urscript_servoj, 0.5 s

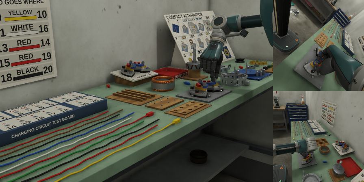R joints 46 66 -54 79 112 -83 -95, 466 -342 61, 0 0 -100, -15 99 0, 10, tips 15 29 124, 15 64 126, 6 43 74, -10 41 66, -22 39 60. Torso joints 765. Base. Camera -178 815 368, 66 -71 -27, -74 -67 -4
servoj([0.8005, 1.1490, -0.9383, 1.3835, 1.9489, -1.4544, -1.6516])
rq_move(230)
set_thumb([0.015, 0.029, 0.124])
set_index([0.015, 0.064, 0.126])
set_middle([0.006, 0.043, 0.074])
set_ring([-0.010, 0.041, 0.066])
set_little([-0.022, 0.039, 0.060])
set_torso([0.765])
set_base([0.000, 0.000, 0.0000])

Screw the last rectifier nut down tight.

servoj([0.8993, 1.0178, -0.9808, 1.2575, 1.8330, -1.7496, -1.9944])
rq_move(252)
set_thumb([0.015, 0.035, 0.124])
set_index([0.016, 0.056, 0.126])
set_ring([-0.010, 0.041, 0.065])
set_little([-0.021, 0.039, 0.059])
